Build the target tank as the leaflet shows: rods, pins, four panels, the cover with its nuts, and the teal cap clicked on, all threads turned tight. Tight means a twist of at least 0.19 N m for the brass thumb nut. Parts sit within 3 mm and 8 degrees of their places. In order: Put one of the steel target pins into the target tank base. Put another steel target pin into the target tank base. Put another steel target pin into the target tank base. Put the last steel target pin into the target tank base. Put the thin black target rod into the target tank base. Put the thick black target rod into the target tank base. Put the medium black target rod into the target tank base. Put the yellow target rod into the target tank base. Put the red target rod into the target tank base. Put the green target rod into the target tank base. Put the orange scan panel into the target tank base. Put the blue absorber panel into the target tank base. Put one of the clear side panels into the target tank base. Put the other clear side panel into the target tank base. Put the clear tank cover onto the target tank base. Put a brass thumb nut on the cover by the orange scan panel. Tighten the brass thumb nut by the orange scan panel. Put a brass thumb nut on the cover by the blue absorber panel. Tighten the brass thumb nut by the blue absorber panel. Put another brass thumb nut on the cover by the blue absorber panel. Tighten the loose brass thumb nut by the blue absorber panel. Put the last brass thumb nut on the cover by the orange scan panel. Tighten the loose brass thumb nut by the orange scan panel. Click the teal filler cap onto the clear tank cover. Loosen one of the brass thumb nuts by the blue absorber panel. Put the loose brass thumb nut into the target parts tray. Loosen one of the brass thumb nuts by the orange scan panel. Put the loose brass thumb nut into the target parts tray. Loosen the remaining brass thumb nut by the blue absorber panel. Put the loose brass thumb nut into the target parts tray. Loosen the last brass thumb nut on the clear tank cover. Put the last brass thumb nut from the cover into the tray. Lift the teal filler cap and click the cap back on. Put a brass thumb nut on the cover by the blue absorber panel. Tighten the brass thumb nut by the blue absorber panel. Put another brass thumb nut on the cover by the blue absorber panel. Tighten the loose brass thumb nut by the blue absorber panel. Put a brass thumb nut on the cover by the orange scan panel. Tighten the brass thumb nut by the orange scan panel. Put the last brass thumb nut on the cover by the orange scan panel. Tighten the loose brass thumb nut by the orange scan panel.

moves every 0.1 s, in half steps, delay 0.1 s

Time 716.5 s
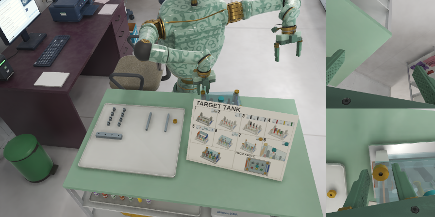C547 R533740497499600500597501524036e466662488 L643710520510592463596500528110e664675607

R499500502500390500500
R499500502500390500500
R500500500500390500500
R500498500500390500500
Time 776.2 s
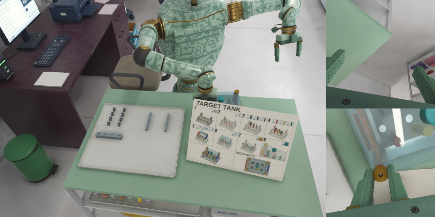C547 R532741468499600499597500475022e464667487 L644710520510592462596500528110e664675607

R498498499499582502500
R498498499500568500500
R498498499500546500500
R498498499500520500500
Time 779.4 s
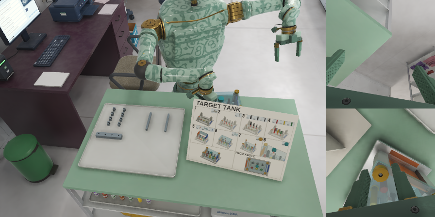C547 R532741468499600502435498576035e463686486 L643710520510592463596500528110e664675607

R499500502500502500465
hold
hold
hold
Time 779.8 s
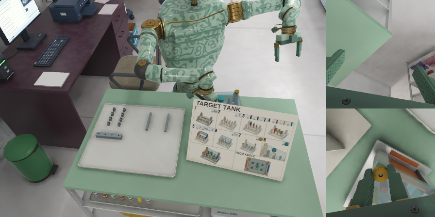C547 R532741468499600502436498577022e463686486 L643710520510592463596500528110e664675607

R499498502500506500500
R500498500500542500500
R498498499500580500500
R498498499500598500500
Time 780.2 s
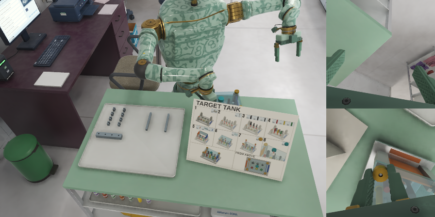C547 R532741468499600502453498589022e463685486 L643710520510592463596500528110e664675607

R498498499500600500500
R498498499500600500500
R498498499500600500500
R498498499500600500500
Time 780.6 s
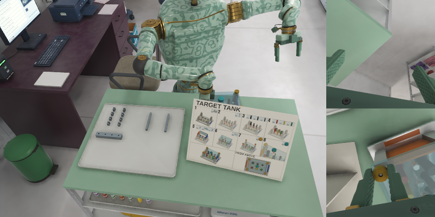C547 R532741468500600501526499597022e462679486 L644710520510592462596500528110e664675607

R498498499500602500500
R498498499500600500500
R498498499500600500500
R498498499500600500500
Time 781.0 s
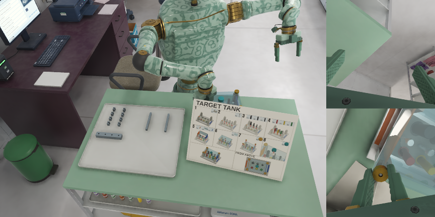C547 R532741468500600499585500552022e463673486 L644710520510592463596500528110e664675607

R498498499500600500500
R498498499500602500500
R498498499500600500500
R498498499500592500500
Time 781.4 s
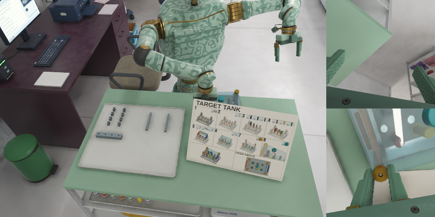C547 R532741468499600498598501479022e465667487 L644710520510592462596500528110e664675607

R498498499500584500500
R498498499500570500500
R498498499500552500500
R498498499500530500500
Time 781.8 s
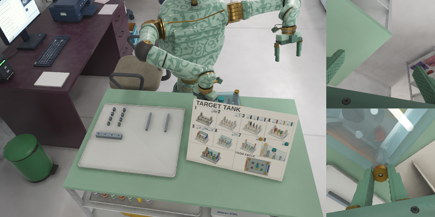C547 R532741468498600498571500429022e467661488 L644710520510592463596500528110e664675607

hold
hold
R498498499500498500514
hold
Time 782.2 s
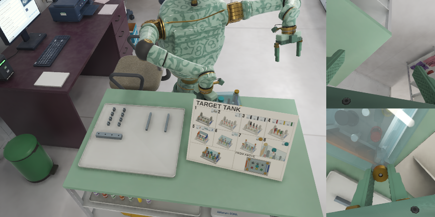C547 R532741468498600498564500423022e468660488 L644710520510592463596500528110e664675607

hold
hold
R501500503502492501500
R501500503500456500500
